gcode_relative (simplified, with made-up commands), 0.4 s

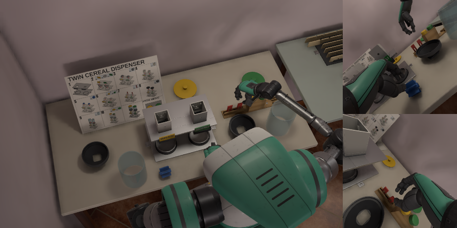R 542 -238 914, 3 6 -100, 93 38 5, 15, tips 15 32 124, 24 61 125, 7 62 125, -10 40 66, -21 39 59. L 348 -49 847, 41 -7 -91, -89 18 -42, 16, tips 15 -32 125, 24 -62 126, 6 -62 125, -10 -40 66, -22 -39 59. Base. Camera -319 304 2464, 49 -12 -86, -27 -96 -2

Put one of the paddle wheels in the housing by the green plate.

T2 G91 G1 X0.8 Y-1.1 Z-12.5 A0.0 B-0.2 C0.0 S15.7
